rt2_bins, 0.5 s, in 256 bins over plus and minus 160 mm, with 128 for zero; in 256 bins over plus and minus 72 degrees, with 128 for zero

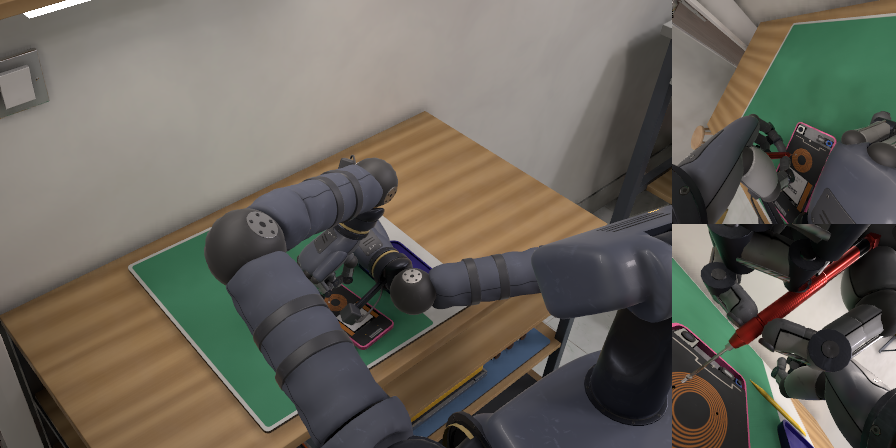R 681 36 835, 77 -5 -64, 62 31 72, 0, tips 35 65 102, 21 42 64, 5 40 64, -10 38 59, -22 38 55. L 549 106 850, -12 -19 -97, -12 -97 21, 0, tips 18 -36 107, 19 -57 108, 6 -45 63, -10 -43 56, -22 -42 51. Base. Camera -283 470 1796, 69 -31 -66, -39 -92 2

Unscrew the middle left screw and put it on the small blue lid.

0 128 120 130 128 128 128 255 128 128 128 128 128 128 128 128 128 128 128 128 128 128 128 127 128 135 128 128 127 255 128 128 128 128 128 128 128 128 128 128 128 128 128 128 128 128 128 128
